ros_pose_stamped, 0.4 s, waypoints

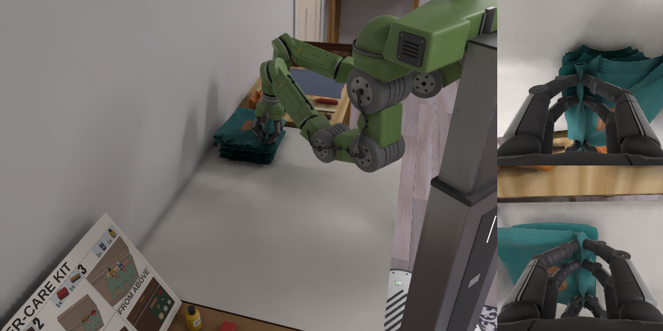R 638 89 102, 6 10 -99, -78 -62 -11, 1, tips 18 -7 146, 18 10 147, -18 8 147, -18 -7 148. L 540 206 86, 13 6 -99, 78 62 14, 0, tips 19 9 144, 18 -7 143, -18 -7 144, -18 8 144. Base. Camera -579 984 916, 70 -43 -57, -56 -83 -5
right_pose: {position: {x: 0.6375, y: 0.0887, z: 0.1024}, orientation: {x: -0.899, y: 0.434, z: -0.006, w: 0.059}}
right_gripper: {position: 0.0012}
right_thumb: {thumb_x: 0.0181, thumb_y: -0.0069, thumb_z: 0.1462}
right_index: {index_x: 0.0184, index_y: 0.0103, index_z: 0.1468}
right_middle: {middle_x: -0.0184, middle_y: 0.0085, middle_z: 0.1472}
right_ring: {ring_x: -0.0184, ring_y: -0.0071, ring_z: 0.1478}
left_pose: {position: {x: 0.5397, y: 0.2061, z: 0.0857}, orientation: {x: 0.435, y: 0.898, z: 0.054, w: 0.046}}
left_gripper: {position: 0.0000}
left_thumb: {thumb_x: 0.0186, thumb_y: 0.0087, thumb_z: 0.1443}
left_index: {index_x: 0.0184, index_y: -0.0070, index_z: 0.1434}
left_middle: {middle_x: -0.0184, middle_y: -0.0075, middle_z: 0.1437}
left_ring: {ring_x: -0.0184, ring_y: 0.0082, ring_z: 0.1439}
base: {forward: 0.0000, left: 0.0000, turn_left: 0.000}

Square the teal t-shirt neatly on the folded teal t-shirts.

right_pose: {position: {x: 0.6376, y: 0.0886, z: 0.1023}, orientation: {x: -0.899, y: 0.434, z: -0.006, w: 0.059}}
right_gripper: {position: 0.0000}
right_thumb: {thumb_x: 0.0183, thumb_y: 0.0267, thumb_z: 0.1230}
right_index: {index_x: 0.0184, index_y: -0.0359, index_z: 0.1094}
right_middle: {middle_x: -0.0184, middle_y: -0.0387, middle_z: 0.1082}
right_ring: {ring_x: -0.0184, ring_y: 0.0396, ring_z: 0.1074}
left_pose: {position: {x: 0.5397, y: 0.2060, z: 0.0854}, orientation: {x: 0.435, y: 0.898, z: 0.054, w: 0.047}}
left_gripper: {position: 0.0192}
left_thumb: {thumb_x: 0.0186, thumb_y: 0.0193, thumb_z: 0.1465}
left_index: {index_x: 0.0184, index_y: -0.0191, index_z: 0.1465}
left_middle: {middle_x: -0.0184, middle_y: -0.0197, middle_z: 0.1470}
left_ring: {ring_x: -0.0184, ring_y: 0.0194, ring_z: 0.1471}
base: {forward: -0.0001, left: 0.0000, turn_left: 0.000}
